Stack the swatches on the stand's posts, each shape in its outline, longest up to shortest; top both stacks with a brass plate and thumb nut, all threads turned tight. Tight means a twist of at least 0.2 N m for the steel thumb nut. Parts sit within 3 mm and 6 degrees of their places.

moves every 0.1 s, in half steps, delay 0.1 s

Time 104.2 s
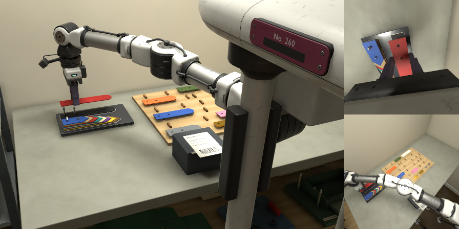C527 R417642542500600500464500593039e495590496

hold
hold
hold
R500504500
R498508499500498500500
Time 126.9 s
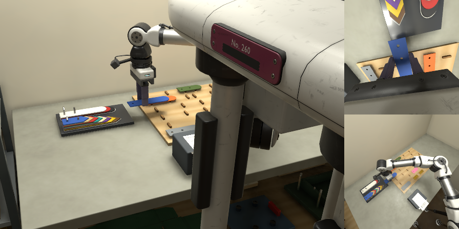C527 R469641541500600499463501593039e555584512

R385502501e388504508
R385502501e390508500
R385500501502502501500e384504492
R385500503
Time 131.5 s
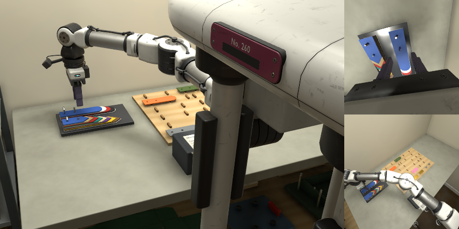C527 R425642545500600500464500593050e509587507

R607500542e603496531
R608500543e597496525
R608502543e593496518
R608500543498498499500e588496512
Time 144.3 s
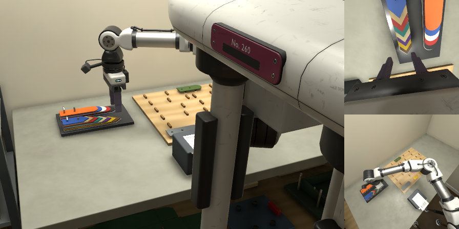C527 R459641529500600501463499593050e551584513

R608500464
R607500466e609496473
R607500466e607496466
R606500463e605496459
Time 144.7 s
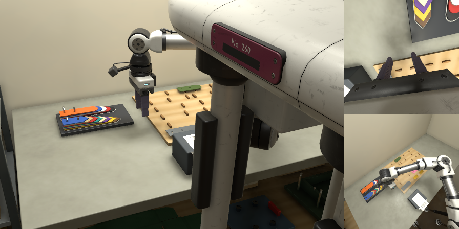C527 R482641522500600501463499593050e574583508

R603502465e605500453
R598508467498498499500e595506450
R585514472e584508451
R557520481
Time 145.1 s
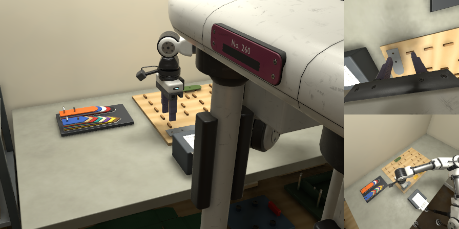C527 R502642515500600500463499593050e593584498

R530520490
R509514496
hold
hold
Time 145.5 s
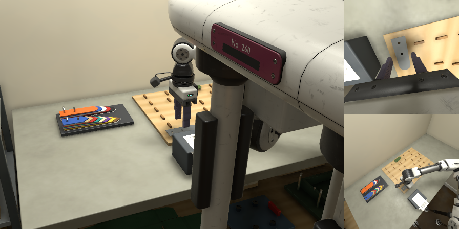C527 R508646513500600500462500593050e597585495

hold
R502512501
R504524501
R502532501
R502530501
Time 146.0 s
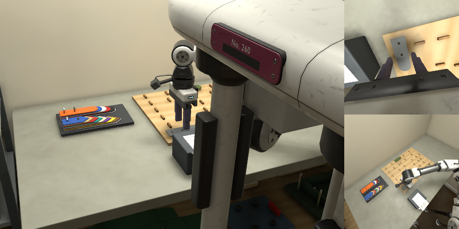C527 R509649513500600500462500593050e597588495

R500524500
R500514500
hold
hold
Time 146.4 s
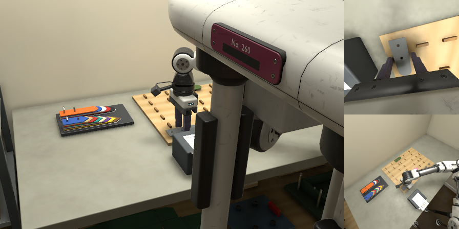C527 R509653513500600500462500593050e597590496

R500500500500500500479
hold
hold
hold
hold
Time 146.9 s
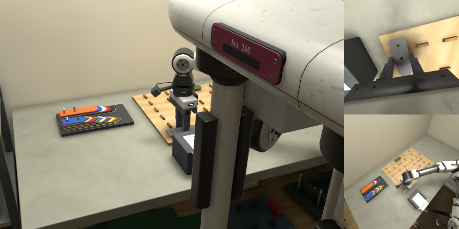C527 R509653513500600500462500593040e597590496

hold
R500498500
R500488500
R499474502
R493456504e496472501
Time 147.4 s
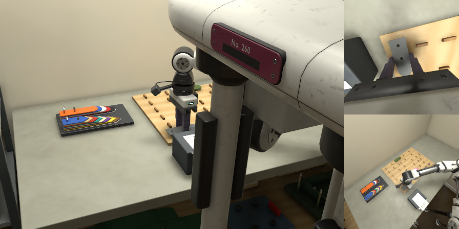C527 R509651514500600500462500593039e597589496

R479446507
R454454514
R430474520
R411490527
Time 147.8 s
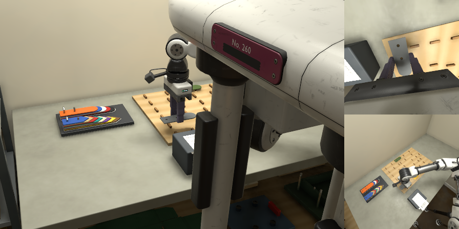C527 R500642516500600500462500593039e589584500

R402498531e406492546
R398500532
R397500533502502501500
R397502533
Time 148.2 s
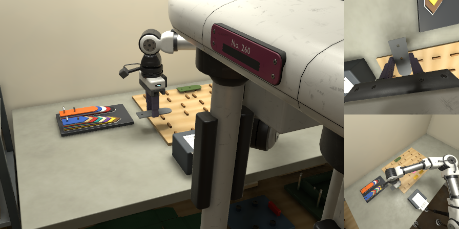C527 R479641522501600499463501593039e568583509

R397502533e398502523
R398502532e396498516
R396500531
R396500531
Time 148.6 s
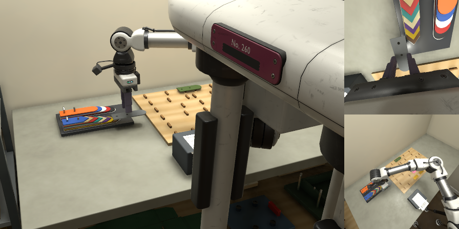C527 R458641529501600499463501593029e546584513

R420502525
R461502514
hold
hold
